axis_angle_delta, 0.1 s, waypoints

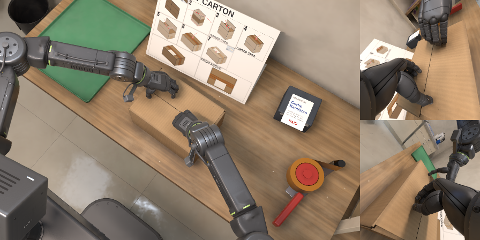R 506 -64 138, 27 1 -96, 8 100 3, 9, tips 14 29 104, 18 51 105, 4 51 105, -10 52 102, -23 54 92. L 552 65 136, 1 -1 -100, -65 76 -1, 63, tips 12 -1 104, 18 -76 105, 2 -77 105, -11 -78 102, -23 -79 90. Base. Camera 192 -275 1182, 29 21 -93, 59 -81 0

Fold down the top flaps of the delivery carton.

right position: 0.0 0.0 -0.9; rotation: -0.38 0.61 0.70 0.7; gripper: 1.5; thumb: -0.1 -0.3 0.1; index: 0.2 0.5 0.1; middle: 0.0 -0.1 0.0; little: 0.0 0.0 0.0
left position: 0.0 0.1 -1.0; rotation: 0.40 0.45 -0.80 0.8; gripper: 6.5; thumb: 0.1 0.0 0.0; index: -0.1 -0.2 0.0; middle: 0.2 -0.1 0.1; ring: 0.0 -0.1 0.0; little: 0.0 0.0 0.0
base: 0.0 -0.1 0.0
